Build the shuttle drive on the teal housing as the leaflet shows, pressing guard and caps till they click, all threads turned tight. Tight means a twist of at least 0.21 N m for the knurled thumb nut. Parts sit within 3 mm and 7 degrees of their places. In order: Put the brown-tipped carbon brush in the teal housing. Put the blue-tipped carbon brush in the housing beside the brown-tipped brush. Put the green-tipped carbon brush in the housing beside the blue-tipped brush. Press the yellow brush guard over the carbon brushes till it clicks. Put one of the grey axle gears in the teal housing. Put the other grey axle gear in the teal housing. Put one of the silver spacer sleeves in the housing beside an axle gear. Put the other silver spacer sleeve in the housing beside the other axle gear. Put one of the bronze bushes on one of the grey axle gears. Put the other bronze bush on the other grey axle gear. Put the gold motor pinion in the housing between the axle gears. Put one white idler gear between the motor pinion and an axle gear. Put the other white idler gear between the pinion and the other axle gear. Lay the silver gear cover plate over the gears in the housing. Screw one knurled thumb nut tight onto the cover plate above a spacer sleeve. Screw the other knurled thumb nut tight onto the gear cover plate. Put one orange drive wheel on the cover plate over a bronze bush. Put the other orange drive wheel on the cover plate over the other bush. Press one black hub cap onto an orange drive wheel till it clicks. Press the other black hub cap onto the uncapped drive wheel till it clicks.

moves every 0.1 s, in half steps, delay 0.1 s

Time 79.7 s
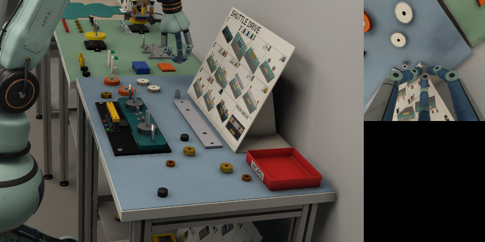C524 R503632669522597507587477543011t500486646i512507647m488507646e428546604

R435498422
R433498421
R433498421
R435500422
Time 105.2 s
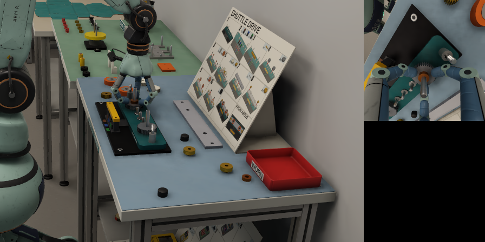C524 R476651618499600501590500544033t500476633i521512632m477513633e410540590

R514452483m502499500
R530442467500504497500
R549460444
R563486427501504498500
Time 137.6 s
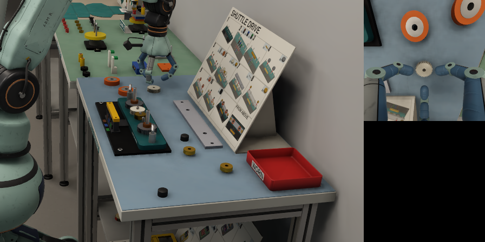C524 R488654668500600500524500597047t500468632i527516632m473516632e436551613

R502528501
R500516500
hold
hold
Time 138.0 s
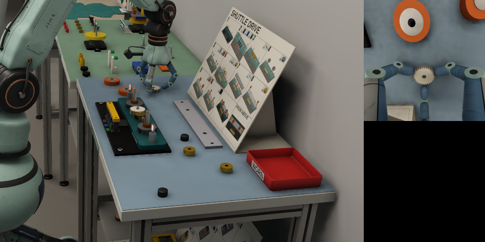C524 R489659668500600500524500597047t500468632i527516632m473516632e437552614

hold
Rt500504500i496498500m504498500
hold
Ri496498500m504498500
Rt500506500i496498500m504498500
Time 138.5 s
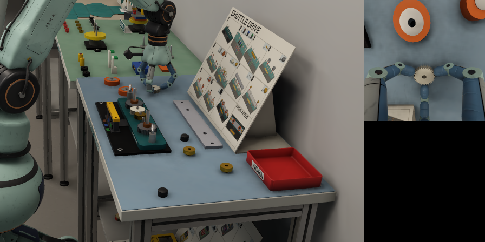C524 R489659668500600500524500597040t500471632i524514632m476514632e437552614

Ri496498500m504498500
Ri496498500m504498500
Rt500500499i498499499m501499499
Rt500503498i494496497m505496497
Rt500502498i496497497m504497497
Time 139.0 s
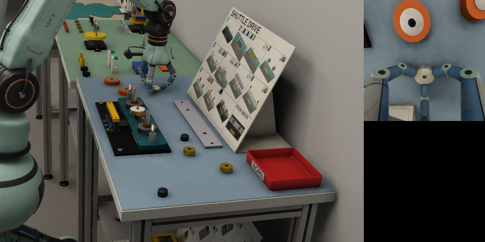C524 R489658668500600500524500597034t500475633i522513633m479513633e437552614

hold
R500492500
R500478500
R501456496
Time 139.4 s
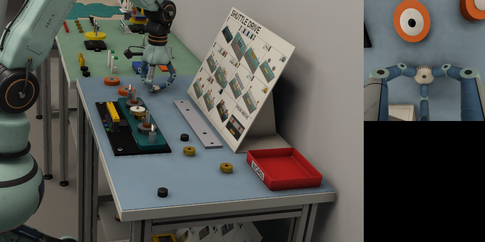C524 R489658668500600500524500597033t500475632i521512632m479512632e437552614

R499430487
R497420469t500504498i495497497m505498498
R496426443500502500500t500505498i493496497m506497497
R498446420t500506498i493495496m507496497
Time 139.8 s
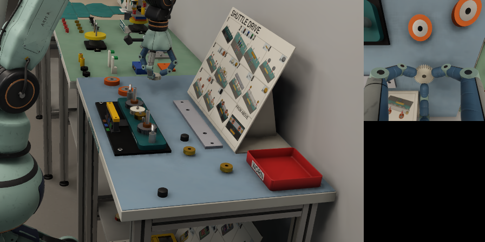C524 R488642663500600500524500597032t500475632i521512632m480512632e429546605

R496472404i492495495m508495496
R495488399500502500500t500507497i491494495
R493496395m509495495
R493500395t500508496i490493494m510494495
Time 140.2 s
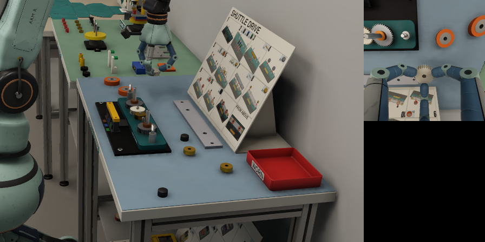C524 R487637645500600501525499597032t500475633i521512632m480512632e422543597

R495500396497502500500
R496500394
R496502394497502500500
R494502393
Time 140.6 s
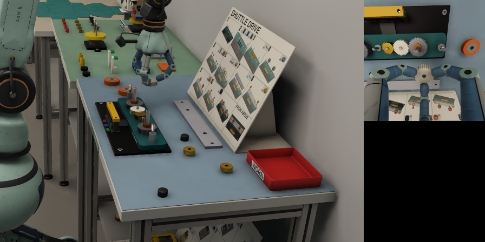C524 R486636618500600501527499596032t500475633i521512632m480512633e410540590

R495500396498502499500
R496510402
R496526409497502500500
R497538434
